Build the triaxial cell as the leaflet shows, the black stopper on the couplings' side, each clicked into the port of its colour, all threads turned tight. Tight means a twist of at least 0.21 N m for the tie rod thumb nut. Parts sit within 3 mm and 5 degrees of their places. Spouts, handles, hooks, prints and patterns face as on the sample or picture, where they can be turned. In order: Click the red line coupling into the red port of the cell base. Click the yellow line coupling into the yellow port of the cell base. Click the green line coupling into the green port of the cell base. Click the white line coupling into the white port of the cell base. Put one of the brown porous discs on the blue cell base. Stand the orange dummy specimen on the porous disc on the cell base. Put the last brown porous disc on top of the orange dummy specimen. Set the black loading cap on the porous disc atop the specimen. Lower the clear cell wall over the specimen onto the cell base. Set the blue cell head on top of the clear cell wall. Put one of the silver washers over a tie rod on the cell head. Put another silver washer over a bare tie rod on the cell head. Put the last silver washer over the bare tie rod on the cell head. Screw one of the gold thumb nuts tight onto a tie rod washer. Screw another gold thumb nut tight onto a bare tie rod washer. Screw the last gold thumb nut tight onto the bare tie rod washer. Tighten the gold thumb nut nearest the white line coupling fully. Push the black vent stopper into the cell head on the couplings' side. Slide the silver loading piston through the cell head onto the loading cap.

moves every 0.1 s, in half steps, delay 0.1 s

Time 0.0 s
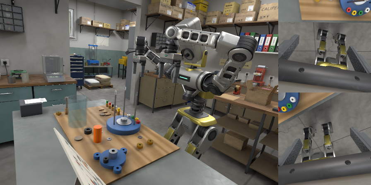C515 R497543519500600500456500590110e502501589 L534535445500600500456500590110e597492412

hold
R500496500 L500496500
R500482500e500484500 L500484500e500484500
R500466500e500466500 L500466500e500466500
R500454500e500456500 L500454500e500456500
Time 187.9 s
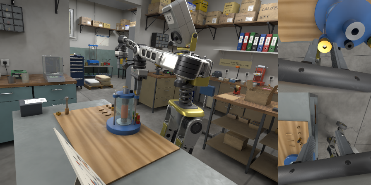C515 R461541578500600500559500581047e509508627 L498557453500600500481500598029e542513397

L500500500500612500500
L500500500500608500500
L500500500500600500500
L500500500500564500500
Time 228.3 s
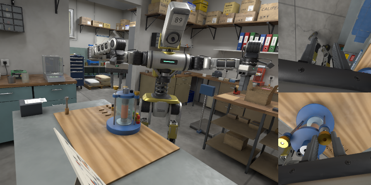C515 R470553449500600500401500485029e427514505 L636541455500600500420500440037e671510513

R500516500
R500514500
R500512500
hold
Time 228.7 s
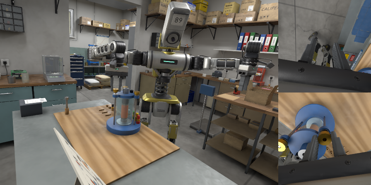C515 R470556449500600500401500485029e427515505 L636541455500600500420500440037e671510513

R500502500
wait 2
R500500500500530500500
R500500500499562498500
R500500500499586498500
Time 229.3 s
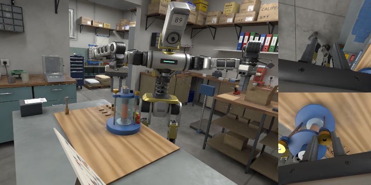C515 R471557449500600500400500500029e427515505 L636541455500600500420500440037e671510513

R500500500500602500500e499492503
R500500500502610499500
R500500500501610497500
R500500500500610500500
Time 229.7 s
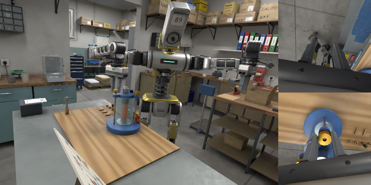C515 R470557449500600500427500568029e427514505 L636541455500600500420500440037e671510513

R500500500500610500500
R500500500499610498500
R500500500500610500500
R500500500500612500500e499492503
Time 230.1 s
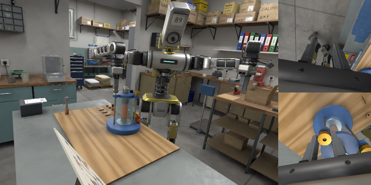C515 R470557449500600500499500600029e427514505 L636541455500600500420500440037e671510513

R500500500500612500500
R500500500500610500500
R500500500500610500500
R500502500500610500500
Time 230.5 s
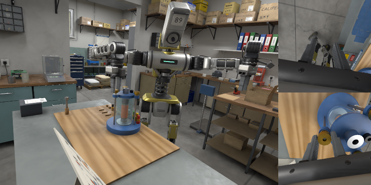C515 R470557449500600500572500569029e427514506 L636541455500600500420500440037e671510513

R500502500500610500500
R500502500502612499500
R500502500502612499500
R500502500500610500500e498496504
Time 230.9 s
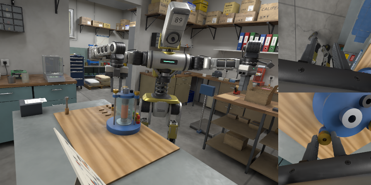C515 R471557449500600500600500494029e427514505 L636541455500600500420500440037e671510513

R500502500500610500500
R500502500500610500500
R500502500500610500500
R500502500499610498500
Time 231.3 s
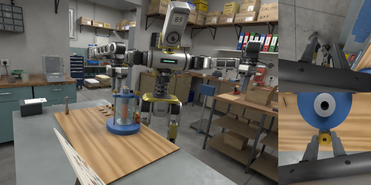C515 R471557449500600500564500423029e427514505 L636541455500600500420500440037e671509513

R500502500499612498500e499496503
R500502500502612499500
R500502500502608499500
R500502500500594500500
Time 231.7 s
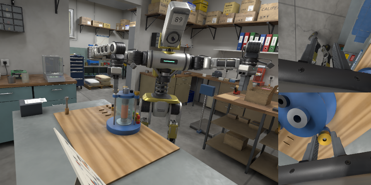C515 R471557449500600500488500401029e427513506 L636541455500600500420500440037e671509513

R498502501500576500500
R498502501500544500500
R500502500500516500500
hold
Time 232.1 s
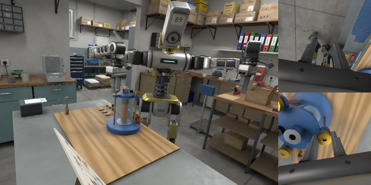C515 R471557449500600500445500416029e427513506 L636541455500600500420500440037e671509513

hold
R500502500500456500510e499494503
R498502501500412500509
R500500500500392500500
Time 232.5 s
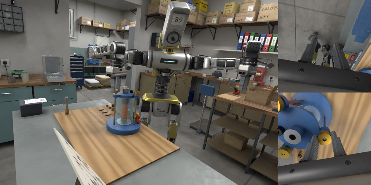C515 R470557449500600500464500407038e427513506 L636541455500600500420500440037e671510513

R500498500500390500500
R500500500500388500500
R499500498500388500500
R499500498500388500500
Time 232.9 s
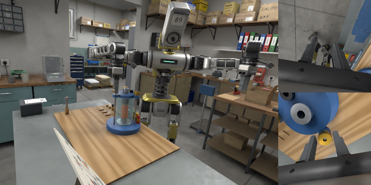C515 R470557449500600500543500410038e427514505 L636541455500600500420500440037e671510513

R500500500499388498500e499494503
R500500500497388499500
R500500500498388501500
R500500500500388500500
